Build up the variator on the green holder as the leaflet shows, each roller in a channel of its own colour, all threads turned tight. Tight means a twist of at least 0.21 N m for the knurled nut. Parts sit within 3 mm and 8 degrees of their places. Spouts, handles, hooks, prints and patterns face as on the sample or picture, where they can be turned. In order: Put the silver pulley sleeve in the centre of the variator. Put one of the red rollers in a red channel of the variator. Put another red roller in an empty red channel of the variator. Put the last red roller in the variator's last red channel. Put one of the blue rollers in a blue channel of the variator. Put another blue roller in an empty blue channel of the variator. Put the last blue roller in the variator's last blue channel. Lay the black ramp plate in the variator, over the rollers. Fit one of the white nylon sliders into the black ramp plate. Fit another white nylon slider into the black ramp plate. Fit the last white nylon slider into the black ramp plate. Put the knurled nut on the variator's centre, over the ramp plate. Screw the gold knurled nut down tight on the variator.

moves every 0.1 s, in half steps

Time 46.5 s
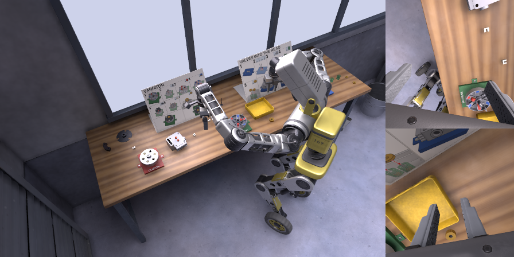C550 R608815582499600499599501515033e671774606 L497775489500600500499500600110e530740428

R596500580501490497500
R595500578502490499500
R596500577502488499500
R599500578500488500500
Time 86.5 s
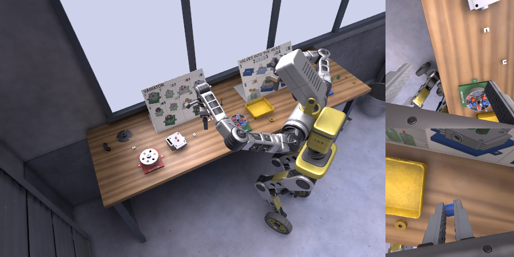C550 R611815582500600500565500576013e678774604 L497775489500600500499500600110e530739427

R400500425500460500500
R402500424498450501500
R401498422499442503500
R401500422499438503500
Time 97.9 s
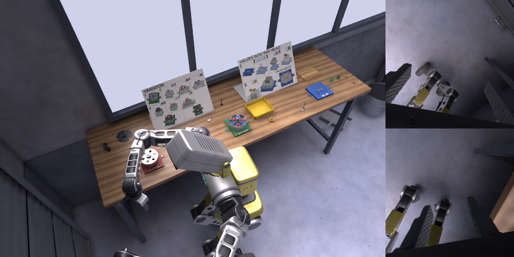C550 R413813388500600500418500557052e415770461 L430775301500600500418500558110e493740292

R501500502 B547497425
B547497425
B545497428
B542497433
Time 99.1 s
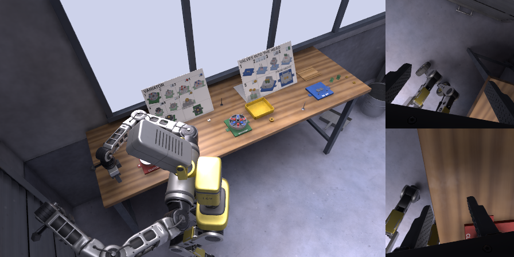C550 R375813430500600500449500586052e407770493 L355776344500600500449500586110e414740307

hold
hold
hold
R498500515500506500500
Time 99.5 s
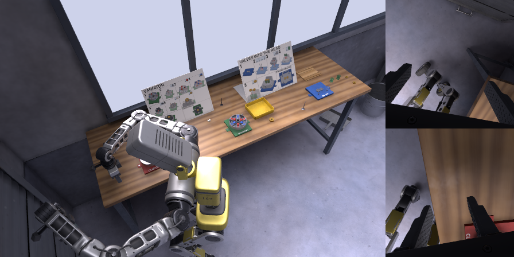C550 R375813430500600500449500586052e407770493 L355775344500600500449500586110e414740307

R496502535500516500500
R493502565500528500500
R489502593500540500500
R486502612500546500500
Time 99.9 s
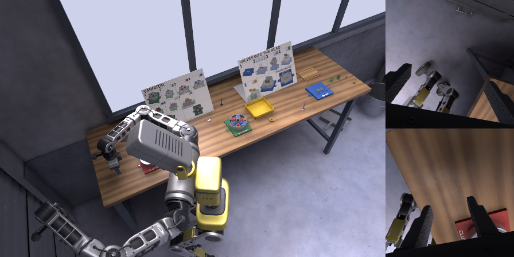C550 R373813446500600500471500596052e412771503 L355775344500600500449500586110e414740307

R486504616500550500500
R488504618500552500500
R486504619502550499500
R484502620502550499500
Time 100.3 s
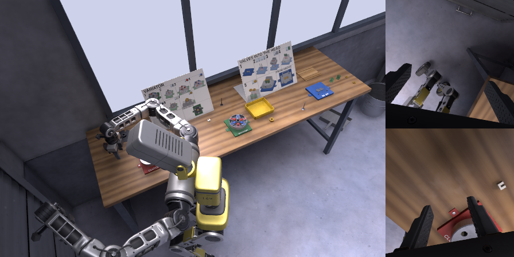C550 R371814472500600500508500600052e423772517 L355775344500600500449500586110e414740307

R486502619500552500500
R486502619500552500500
R486504619502550499500
R486504619503550501500
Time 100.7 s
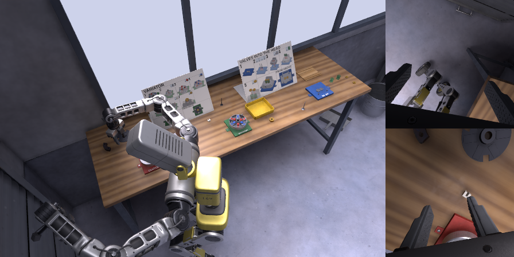C550 R368815498501600500545500589052e432773524 L355775344500600500449500586110e414740307

R486504619503550501500
R486504616500550500500
R488508611500548500500
R489518593501540502500
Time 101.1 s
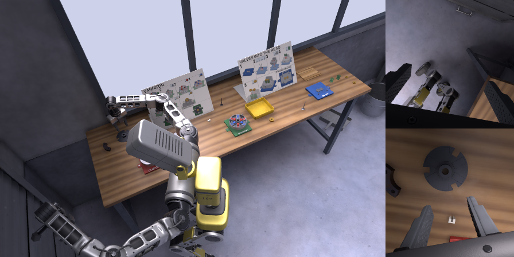C550 R365816522500600499574500567052e436773527 L355775344500600500449500586110e414740307

R490528572503530501500
R494544544502518499500
R495556519500508500500
R498562508501504502500e507514503
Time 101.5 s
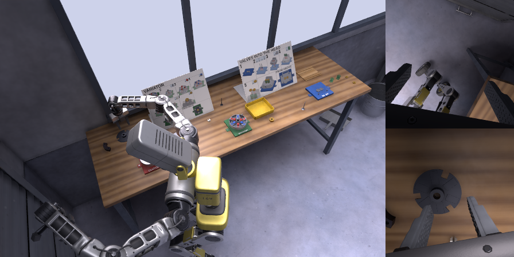C550 R364826530500600499582500557052e436776526 L355775344500600500449500586110e414740307

R499558503
R502544499
R501528497
hold
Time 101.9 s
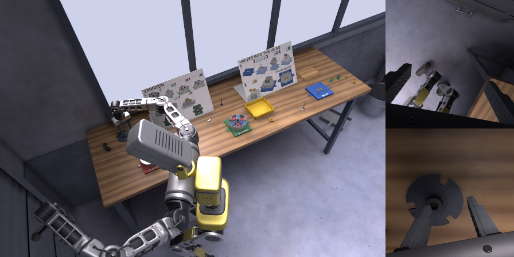C550 R364835531500600500582500557052e436779527 L355775344500600500449500586110e414740307

R499502498
hold
hold
R494478494
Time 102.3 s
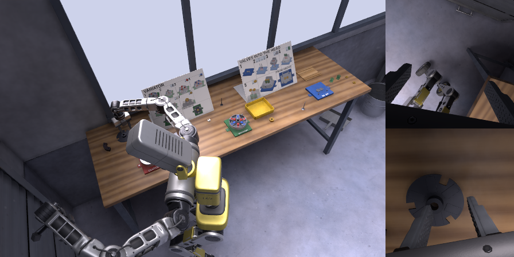C550 R364835530500600500582500557052e436779527 L355775344500600500449500586110e414740307

R487460487
R478474479
R473504474
R480522482
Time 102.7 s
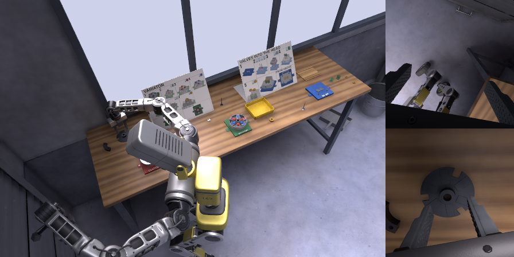C550 R359831526500600500582500557052e432777524 L355775344500600500449500586110e414740307

R494524494
R501518502
R500512500
R500506500
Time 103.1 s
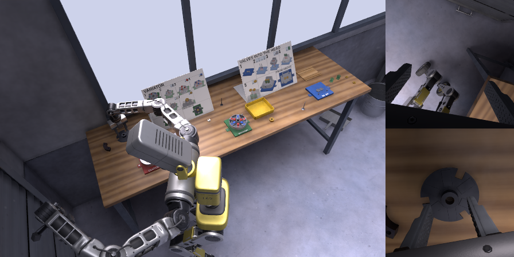C550 R359834526500600500582500557052e431779523 L355775344500600500449500586110e414740307

R500502500
hold
hold
R500510500
R500520500
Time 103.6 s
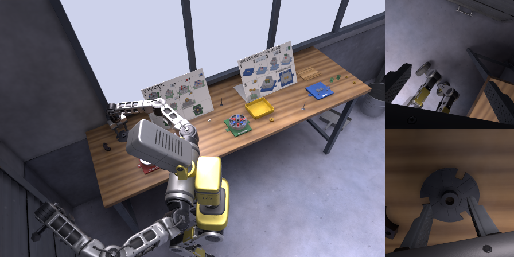C550 R359835526500600500582500557052e431779523 L355775344500600500449500586110e414740307

R500528500
R500530500
R500524500
R500516500
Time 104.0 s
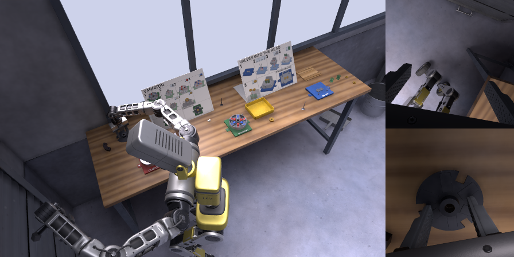C550 R359841526500600500582500557052e431782523 L355775344500600500449500586110e414740307

R500508500
hold
R500500500
R500500500500500500460
R500500500500500500460
R500500500500500500460
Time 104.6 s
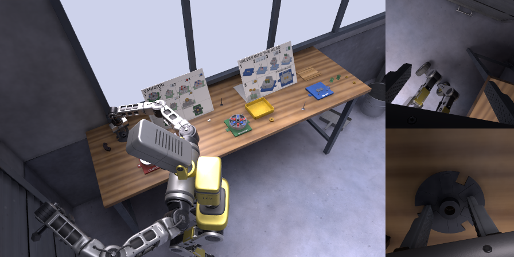C550 R359842526500600500582500557052e431782523 L355775344500600500449500586110e414740307

hold
R500500500500500500460
R500500500500500500490
R500500500500500500490
R500500500500500500490
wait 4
R500488500
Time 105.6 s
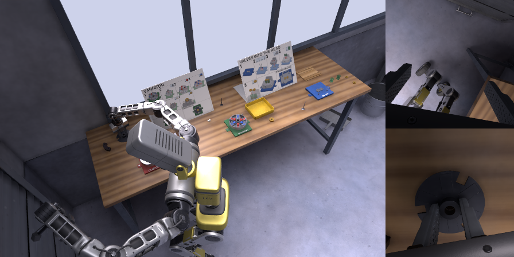C550 R359842526500600500582500557030e431782523 L355775344500600500449500586110e414740307

R500472500
R499444498500500500500
R499422498
R500408500
